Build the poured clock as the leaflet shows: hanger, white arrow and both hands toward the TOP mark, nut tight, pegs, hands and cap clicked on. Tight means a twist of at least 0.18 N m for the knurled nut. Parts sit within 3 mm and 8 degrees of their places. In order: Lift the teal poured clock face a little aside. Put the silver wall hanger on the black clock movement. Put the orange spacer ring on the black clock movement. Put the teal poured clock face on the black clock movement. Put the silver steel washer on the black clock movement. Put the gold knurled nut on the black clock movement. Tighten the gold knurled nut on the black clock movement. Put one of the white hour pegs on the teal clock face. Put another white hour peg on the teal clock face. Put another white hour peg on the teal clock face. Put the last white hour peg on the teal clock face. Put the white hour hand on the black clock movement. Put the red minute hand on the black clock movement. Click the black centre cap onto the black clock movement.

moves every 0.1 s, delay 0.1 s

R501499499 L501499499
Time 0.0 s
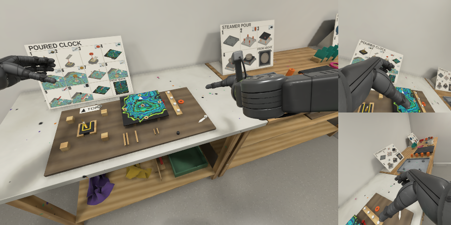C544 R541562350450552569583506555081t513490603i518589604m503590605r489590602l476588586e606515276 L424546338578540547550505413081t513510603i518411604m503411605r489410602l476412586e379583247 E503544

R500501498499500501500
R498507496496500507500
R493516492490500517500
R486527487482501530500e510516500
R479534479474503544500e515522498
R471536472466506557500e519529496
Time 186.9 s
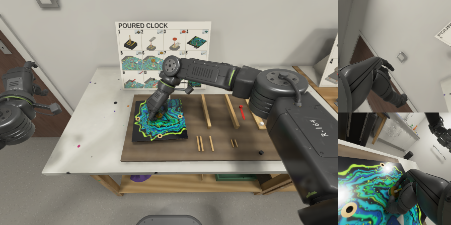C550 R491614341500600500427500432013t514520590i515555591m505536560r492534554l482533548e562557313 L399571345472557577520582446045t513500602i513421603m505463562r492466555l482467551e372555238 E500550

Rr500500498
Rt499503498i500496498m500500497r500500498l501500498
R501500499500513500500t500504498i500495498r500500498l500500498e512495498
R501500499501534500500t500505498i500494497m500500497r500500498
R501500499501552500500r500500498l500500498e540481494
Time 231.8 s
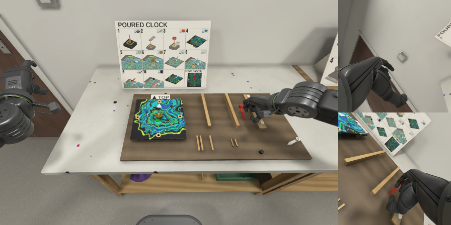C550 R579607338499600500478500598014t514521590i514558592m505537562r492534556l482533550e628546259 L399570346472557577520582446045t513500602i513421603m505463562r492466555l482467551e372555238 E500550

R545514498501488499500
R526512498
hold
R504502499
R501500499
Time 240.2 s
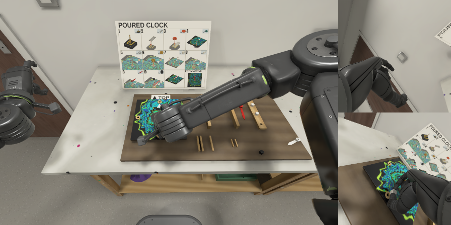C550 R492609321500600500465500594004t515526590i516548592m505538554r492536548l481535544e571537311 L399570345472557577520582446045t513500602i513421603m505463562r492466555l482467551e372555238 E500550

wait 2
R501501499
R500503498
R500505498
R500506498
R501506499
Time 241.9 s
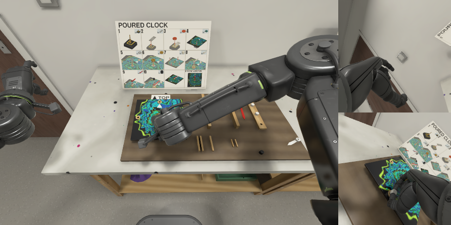C550 R492612321500600500465500594004t515527590i515548592m505538553r492536547l482535543e570540312 L399570345472557577520582446045t513500602i513421603m505463562r492466555l482467551e372555238 E500550

hold
hold
R501500499t500505498i501494497
R501501499
R501503499
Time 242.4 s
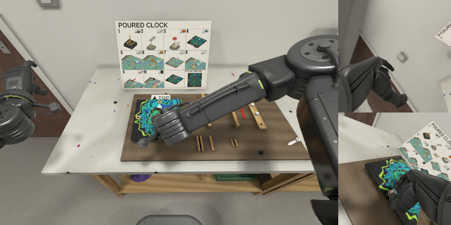C550 R492612321500600500465500594004t515527590i515548592m505538553r492536547l482535543e570540312 L399570345472557577520582446045t513500602i513421603m505463562r492466555l482467551e372555238 E500550

R501504499
R501504499t501506498i502493496
R501505499t501507497i502492495
R501506499t501509497i502491495
R501506499t501510496i501490494
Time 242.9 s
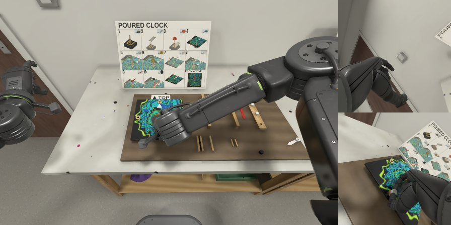C550 R492613321500600500465500594004t515527590i516548591m505538553r492536547l482535543e570540312 L399570345472557577520582446045t513500602i513421603m505463562r492466555l482467551e372555238 E500550

R501507498t501511496i501489494
R501507499
R501507499t502511496
hold
R501505499
hold
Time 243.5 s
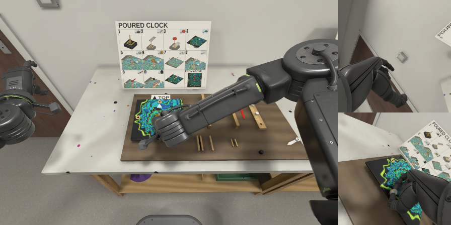C550 R492614322500600500465500594004t515527589i516549591m505538553r492536547l482535543e570541312 L399570346472557577520582446045t513500602i513421603m505463562r492466555l482467551e372555238 E500550

hold
R501500500
hold
hold
hold
R501500499
hold
hold
hold
R501499499
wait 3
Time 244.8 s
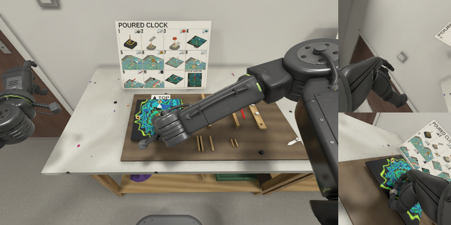C550 R492614321500600500465500594004t515527590i516548592m505538553r492536547l482535543e570541312 L399570345472557577520582446045t513500602i513421603m505463562r492466555l482467551e372555238 E500550

R501500499t501510496i501491495
R501503499t500504498i500496498
R501505499t500499500i500501500
R501506499
Rt500498500i500502500
Rt500497500i500503501
Rt500494501i500508501m500500501r500500501l500500501
Rt500492502i499511502m500499504
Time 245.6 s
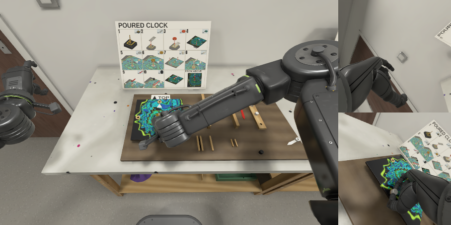C550 R492615321500600500465500594006t515525589i516549590m505538553r492536547l482535543e570542312 L399570346472557577520582446045t513500602i513421603m505463562r492466555l482467551e372555238 E500550

Rt499492502i498512502m500500505r500498505l500498504
Rt499492502i498511502m500500505r500499503l500499503
Ri497508502m500500505l501498503
Rt500499502i499504502m500499505r500500505l501500504
R502502499t500503500i500496500m500499503r500499503l501500503
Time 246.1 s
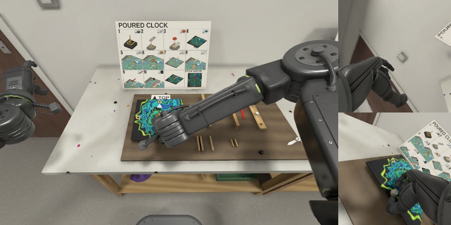C550 R492615321500600500465500594017t514519589i515559590m505537559r492534551l482533547e570542312 L399570346472557577520582446045t513500602i513421603m505463562r492466555l482467551e372555238 E500550

R502493499t501508499i501491499m500500498r500500501l500501500
R504482500t501511497i502488497m500500497r500500498l500500498
R516475503t501511497i502490497
R531476507500500500500t500496502i499506503m500500502r500500502l500500501e535481487
R548484511i498509504m500499503r500500502e550485480
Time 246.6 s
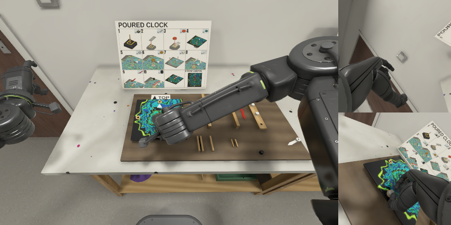C550 R494611321500600500465500594001t515528587i516549588m505536559r492534553l482533548e573539311 L399570345472557577520582446045t513500602i513421603m505463562r492466555l482467551e373555238 E500550

R560492515m500500503e560491473
R566498517r500500501l500500501e562497468
R568500518
R568501518
R568501517
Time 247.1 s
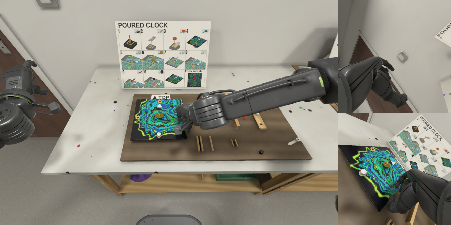C550 R516607328500600500465500594013t514521590i514557592m505536562r492534555l482533549e596536300 L399570345472557577520582446045t513500602i513421603m505463562r492466555l482467551e372555238 E500550

R568501517
R568501517
R568501518
R568501518e532517455
R568501518e528519457
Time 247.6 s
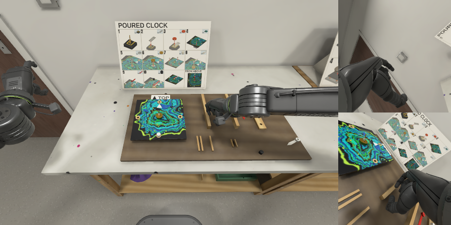C550 R544608336500600500465500594013t514521591i514557592m505536562r492534555l482533550e616539281 L399571345472557577520582446045t513500602i513421603m505463562r492466555l482467551e372555238 E500550

R569502518e523518460
R569502518e517512466
R569502518
R568500518
R567501517
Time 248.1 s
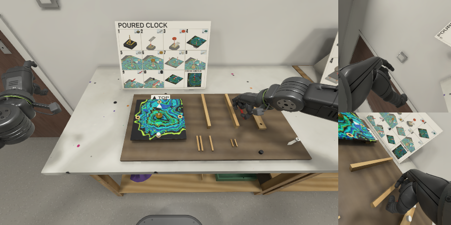C550 R572608344499600499465500594013t514521591i514557592m505536562r492534555l482533550e626545265 L399570346472557577520582446045t513500602i513421603m505463562r492466555l482467551e372555238 E500550

R556506514
R541511510
R524510505
hold
hold
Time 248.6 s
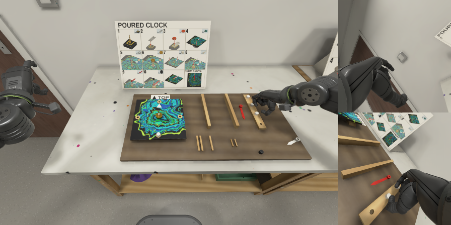C550 R592611349499600499465500594013t514521591i514557592m505536562r492534555l482533550e627548261 L399570346472557577520582446045t513500602i513421603m505463562r492466555l482467551e372555238 E500550

hold
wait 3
R499499499
R498499499
hold
hold
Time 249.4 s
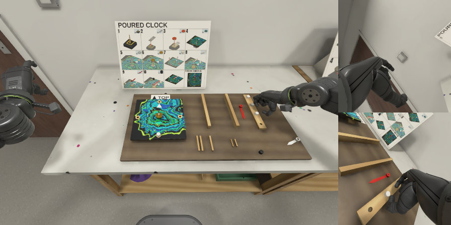C550 R593612349500600500465500594013t514521591i514557592m505536562r492534555l482533550e627548261 L399570346472557577520582446045t513500602i513421603m505463562r492466555l482467551e372555238 E500550

hold
R499500499
R499502499
R499504498
R500506498
R500506498
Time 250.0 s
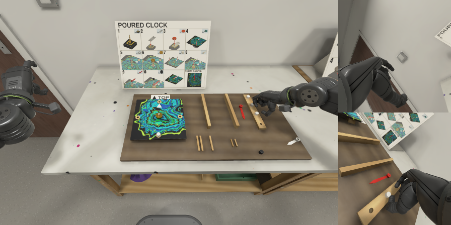C550 R593612349500600500465500594013t514521591i514557592m505536562r492534555l482533550e627548261 L399570346472557577520582446045t513500602i513421603m505463562r492466555l482467551e372555238 E500550

R500507498
R500507499
R500507499
R500507499
R500507499
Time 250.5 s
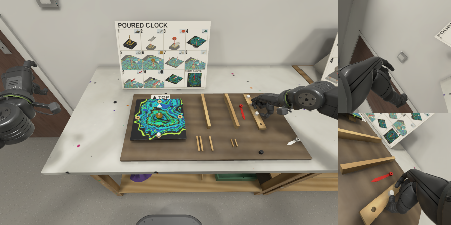C550 R593616349500600500465500594013t514521591i514557592m505536562r492534555l482533550e627549262 L399570345472557577520582446045t513500602i513421603m505463562r492466555l482467551e372555238 E500550

R500507499
R500506499
R500504499
hold
hold
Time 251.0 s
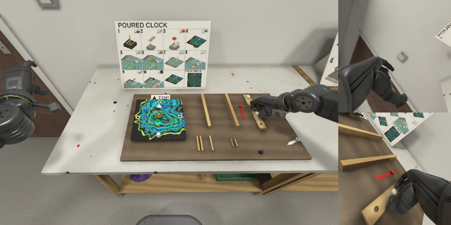C550 R593618349500600500465500594013t514521591i514557592m505536562r492534555l482533550e627549262 L399570345472557577520582446045t513500602i513421603m505463562r492466555l482467551e372555238 E500550

hold
Rt500503500i500497500
Rt500505500i500495500
hold
Ri501495500
Rt500502500i501495500
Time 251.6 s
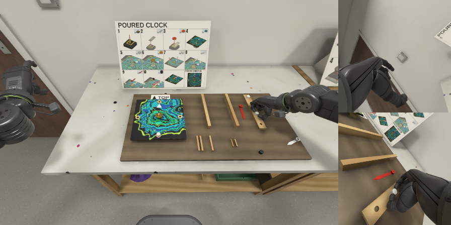C550 R593618349500600500465500594007t514525591i515553592m505536562r492534555l482533550e627549262 L399570345472557577520582446045t513500602i513421603m505463562r492466555l482467551e372555238 E500550

Ri501495500
Rt500502500i500495500
Rt500500499i500498499
Rt501503498i501495497m500500498r500500498l501500499
Rt501507496i502493495m500500497l501500498
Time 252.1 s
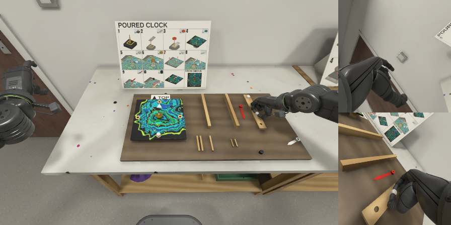C550 R593618349500600500465500594004t514526591i515549592m506536562r492534555l482533550e627549262 L399570345472557577520582446045t513500602i513421603m505463562r492466555l482467551e372555238 E500550

Rr500500497
Rt501508497i501491496m500500497l500500498
Rm500500497r500500498l500500498
Rt501507498i501492496r500500498
Rt500504499i501494497m500500497r500500498l500500498
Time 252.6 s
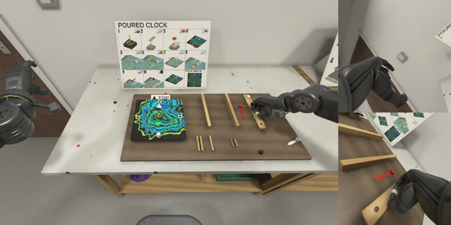C550 R593618349500600500465500594003t515527590i515549592m506536557r492534552l482533547e627549262 L399570345472557577520582446045t513500602i513421603m505463562r492466555l482467551e372555238 E500550

Rt500503499i501495497r500500498
Rm500500498l500501498
R500497499m500501499r500501499
R500491499
R499482498
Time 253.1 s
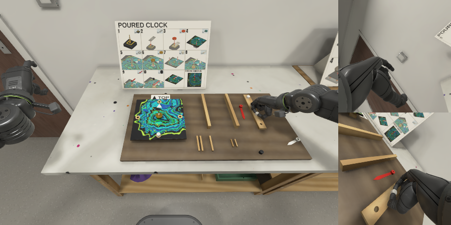C550 R593618349500600500465500594003t514527590i515549592m506537555r492534549l482534544e627549262 L399570345472557577520582446045t513500602i513421603m505463562r492466555l482467551e372555238 E500550

R498473498
R484472498
R463476497r499501499
R445483496
R434488496t501505498i501494497m500500499
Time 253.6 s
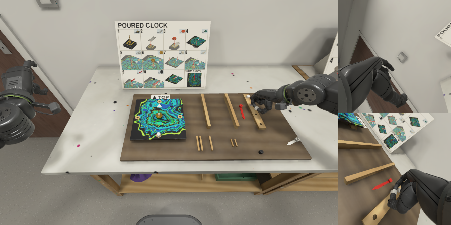C550 R586609349500600500465500594004t514527590i515549592m506537554r492535549l482534544e627548262 L399570346472557577520582446045t513500602i513421603m505463562r492466555l482467551e372555238 E500550

R429491495t501506498i501493497r500501499l500501499
R428492494t501507497i502492496e481488538
R428492494
R428491494t501508497i502491495m500500499r500500499
R427492494
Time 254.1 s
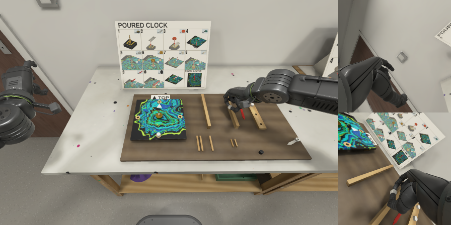C550 R557605347500600500465501594003t515527590i516548592m506537554r492536548l482535543e621544274 L399570345472557577520582446045t513500602i513421603m505463562r492466555l482467551e372555238 E500550

R427492494e463490546
R428492494t501508496e457490546
R428492494501500500500e452489545
R428492494
R428493494
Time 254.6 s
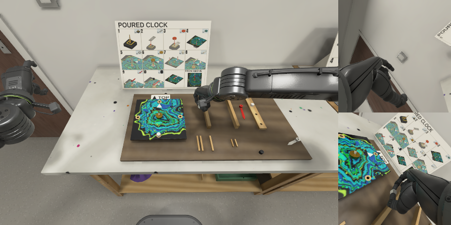C550 R528602345501600500465501594003t515527590i517548592m506537553r492536547l482535543e606539293 L399570345472557577520582446045t513500602i513421603m505463562r492466555l482467551e372555238 E500550

R428496494
R428500494e437500533
R429504494e436501528
R429509494e433506524
R430511494e432510519
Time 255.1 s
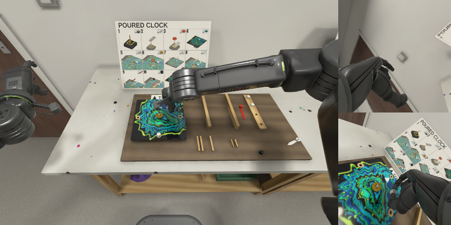C550 R498602343501600500465501594003t515527590i517548592m506537553r492536547l482535543e581538308 L399570345472557577520582446045t513500602i513421603m505463562r492466555l482467551e372555238 E500550

R430512494e432513514
R439514495e439515509
R453517496e452517505
R472516497e469514502
R487511498
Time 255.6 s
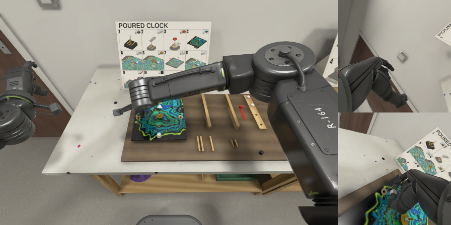C550 R473609341501600500465501594003t515527590i517548592m506537553r492536547l482535543e556544314 L400571345472557577520582446045t513500602i513421603m505463562r492466555l482467551e373555238 E500550

hold
Rt502506498i500494496
Rt501503499i499496497
Rm500500501r500500501
Rl500499501
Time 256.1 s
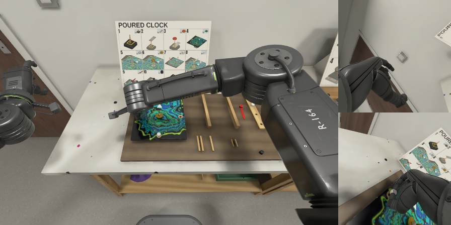C550 R471610341501600500465500594004t515526590i515548592m506537553r492536547l482535543e552545314 L400570345472557577520582446045t513500602i513421603m505463562r492466555l482467551e372555238 E500550

Rm500500502
R502499500
R503499500
Rt501504499i501495498
R502499499m500500499
Ri501495497
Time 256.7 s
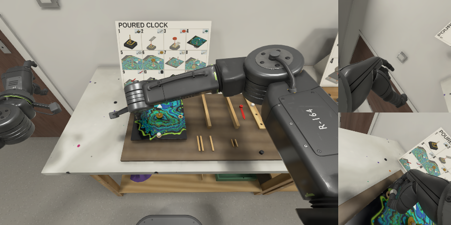C550 R471610341501600500465500594004t515526590i515548592m506537555r492536548l482534544e552545314 L400570345472557577520582446045t513500602i513421603m505463562r492466555l482467551e373555238 E500550

Rt500505498
Ri501495497r500500499l500501499
R501500499
R501502499i501494497m500501499
R501504499
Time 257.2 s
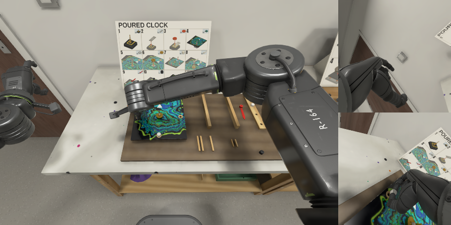C550 R471610341501600500465500594004t515526590i515548592m506537554r492536547l481535543e553545314 L400570345472557577520582446045t513500602i513421603m505463562r492466555l482467551e373555238 E500550

R501505499
R501505499
R501504499
R501503499
R501502499
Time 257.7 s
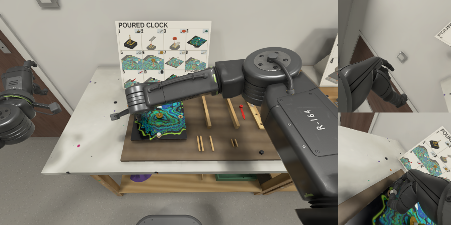C550 R471612341501600500465500594004t515526590i515548592m506538553r492536547l481535543e552546314 L400570345472557577520582446045t513500602i513421603m505463562r492466555l482467551e373555238 E500550

hold
Rt500506498
Rt500507498i501493496
R501499499t500507497i501492495
Rt501508497i502492495
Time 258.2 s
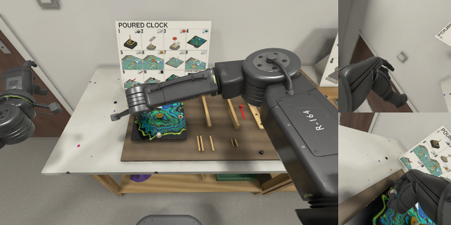C550 R471612342500600500465500594004t515526590i515548592m506538553r492536547l481535543e552547314 L399570345472557577520582446045t513500602i513421603m505463562r492466555l482467551e373555238 E500550

hold
hold
hold
hold
Rt500506498i500493496
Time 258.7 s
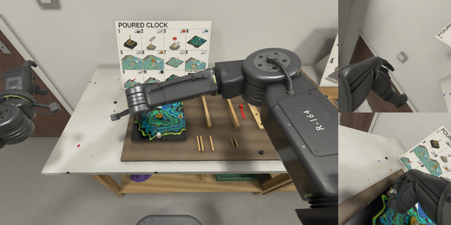C550 R471612342501600500465500594004t515527590i516548592m506538553r492536547l481535543e552547314 L400570345472557577520582446045t513500602i513421603m505463562r492466555l482467551e372555238 E500550

R500501499t500505499i500494497
R500502499t500505498
R501504499
R501504499t501507497i501493496
R501505499t501508497i502492495
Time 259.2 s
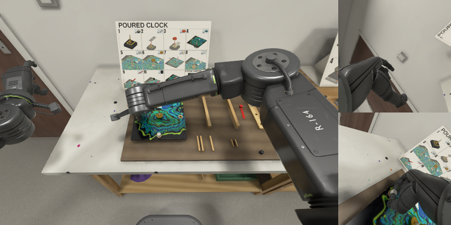C550 R471613342500600500465500594004t514526590i515548592m506538553r492536547l481535543e552547314 L399570345472557577520582446045t513500602i513421603m505463562r492466555l482467551e372555238 E500550

R501506499t501509497i502491495
R501506499t501510496i502490494
R501507498t502511496i502489494
R501507498t502512495
R501508499t502512496
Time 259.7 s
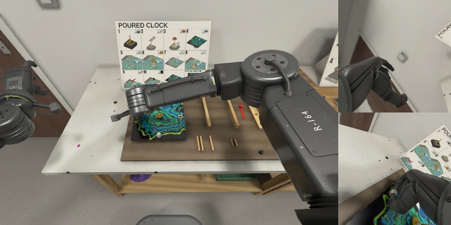C550 R471614342500600500465500594004t514526590i515548591m506538553r492536547l481535543e552548314 L399570346472557577520582446045t513500602i513421603m505463562r492466555l482467551e372555238 E500550

hold
hold
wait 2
R501500500500500500500
hold
hold
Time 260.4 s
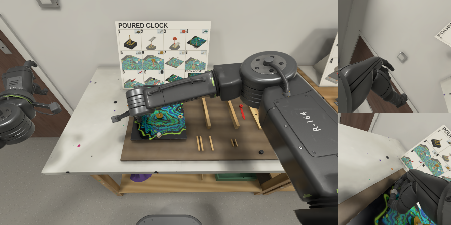C550 R471614342500600500465500594004t515526590i515548591m506538553r492536547l481535543e552548314 L399570346472557577520582446045t513500602i513421603m505463562r492466555l482467551e372555238 E500550

hold
R501499499
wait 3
R501501499t501509496i502492495
R501503499t500503499i500497499
R501506498t500499500i500501500
Rt499498500i499502500
Rt500497500i500502500
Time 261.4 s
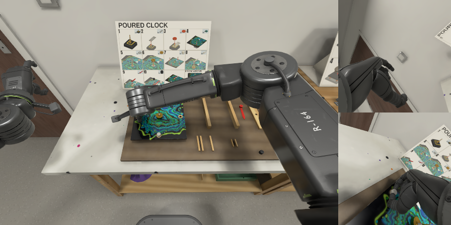C550 R471614342500600501465499594005t515526590i515548592m506538553r492536547l481535543e552548314 L399570345472557577520582446045t513500602i513421603m505463562r492466555l482467551e372555238 E500550

Rt500497501i500503501
Rt500493501i499509501m500499502r500500501l500500501
Rt499492502i498511502m500499505l501498502
Rt499491502i498512502m500498506r500498505l501498505
Rt499493502i498510502m500499506r500499503l500499503
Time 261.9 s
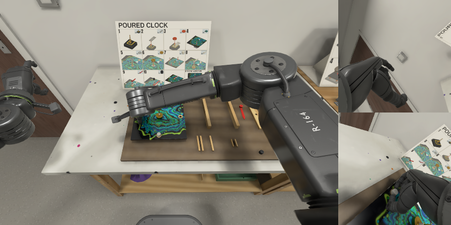C550 R471615342500600501465499594012t514521589i515555590m506537556r492536548l482534544e552549314 L399570346472557577520582446045t513500602i513421603m505463562r492466555l482467551e372555238 E500550

Rt499494502m500500505l500500502
Rt500498501i500502501r500500504l500499503
R502501499t500504500i500495500m500500501r500499503l501499502
R502490499t501509498i502490497m500500497r499500500l501500500
R506479500t501511497i502488496m500500497r500500498l501501498
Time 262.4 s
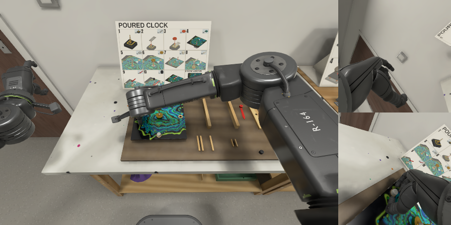C550 R471615342500600500465500594015t514520590i514557590m506537562r492534554l482533549e552549314 L399570346472557577520582446045t513500602i513421603m505463562r492466555l482467551e372555238 E500550

R521470503t501510497i501491497
R539469505t500496502i499507503m500500503r500500502l500500501e538477496
R556474508m500499503l500499502
R566480510i498509504
R571484511m500500501r500500502l500500501
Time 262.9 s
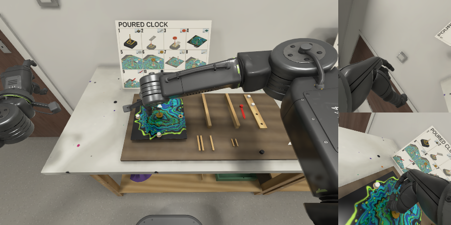C550 R483604344500600501465499594010t514523590i515556591m506536562r491534554l482533549e563542313 L400570345472557577520582446045t513500602i513421603m505463562r492466555l482467551e373555238 E500550

R574487511l500500501e566491479
R575491511e563493475
R575497510e561497471
R575502511e557501468
R575505511
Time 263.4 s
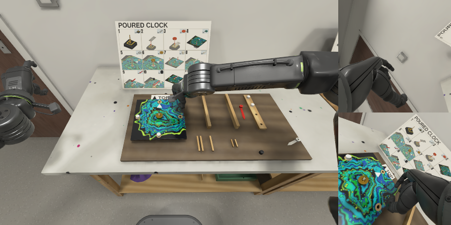C550 R513601349500600501465499594013t514522590i514558592m506536562r492534555l482533550e589539305 L399570345472557577520582446045t513500602i513421603m505463562r492466555l482467551e372555238 E500550

R575506511
R575507511
R575507511
R575507511e534508464
R574507511e529504465
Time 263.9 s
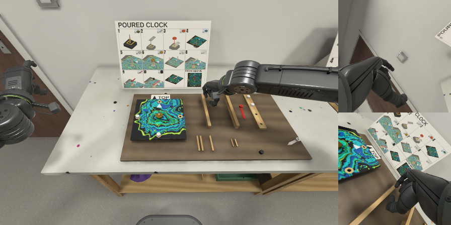C550 R543603354500600500465500594013t514522590i514558592m506536562r492534555l482533550e610542290 L399570345472557577520582446045t513500602i513421603m505463562r492466555l482467551e372555238 E500550

R574507511
R574507511
R574507511500500499500
R575507511
R571508511
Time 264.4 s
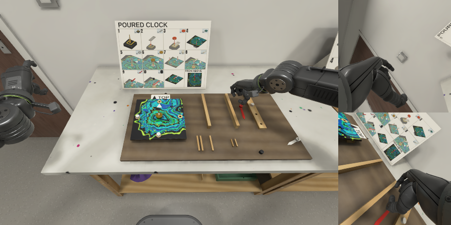C550 R573606359500600500465500594013t514522590i514558592m506536562r492534555l482533550e620545276 L399570345472557577520582446045t513500602i513421603m505463562r492466555l482467551e372555238 E500550

R559511509
R542514506
R524511503
hold
hold
